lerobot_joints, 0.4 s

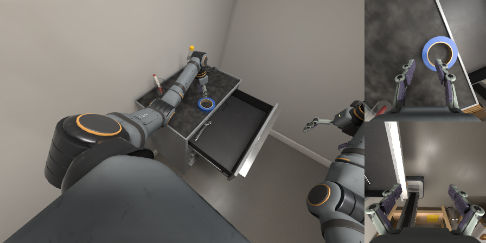R joints 57 0 60 0 -116 0, 642 -216 1140, 0 0 -100, 0 -100 0, 106. L joints 44 19 61 21 -95 -35, 648 347 1044, 19 -10 -98, -45 -89 0, 50. Torso joints 872. Camera 111 48 1595, 43 37 -82, 65 -76 0
{"right_j1.pos": 56.6, "right_j2.pos": 0.0, "right_j3.pos": 59.8, "right_j4.pos": -0.1, "right_j5.pos": -116.2, "right_j6.pos": 0.0, "right_grip.pos": 100, "left_j1.pos": 43.7, "left_j2.pos": 18.5, "left_j3.pos": 60.7, "left_j4.pos": 21.3, "left_j5.pos": -95.2, "left_j6.pos": -34.8, "left_grip.pos": 48, "t1.pos": 871.8}

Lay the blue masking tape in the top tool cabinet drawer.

{"right_j1.pos": 56.6, "right_j2.pos": 0.0, "right_j3.pos": 59.6, "right_j4.pos": -0.1, "right_j5.pos": -116.1, "right_j6.pos": 0.0, "right_grip.pos": 100, "left_j1.pos": 44.5, "left_j2.pos": 16.9, "left_j3.pos": 53.8, "left_j4.pos": 19.8, "left_j5.pos": -89.2, "left_j6.pos": -36.3, "left_grip.pos": 48, "t1.pos": 871.8}
